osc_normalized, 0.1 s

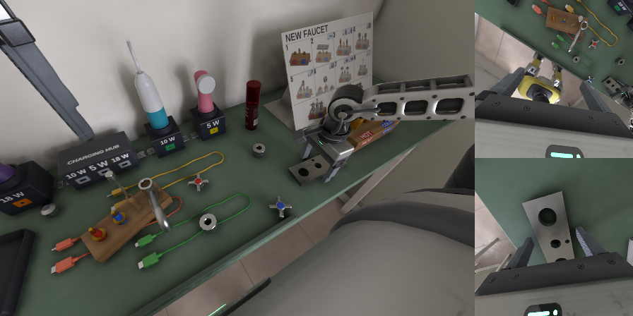R 286 -404 19, 0 0 -100, 99 -10 0, 84. L 261 70 358, 0 0 -100, 34 -94 0, 110. Base. Head -30 50. Camera 106 -39 463, 55 -32 -77, -51 -86 0

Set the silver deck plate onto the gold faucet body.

[-0.009, -0.057, -0.001, 0.000, 0.000, 0.000, -0.53, 0.000, 0.000, 0.000, 0.000, 0.000, 0.000, -1.00, 0.000, 0.000, 0.000, 0.000, 0.000]
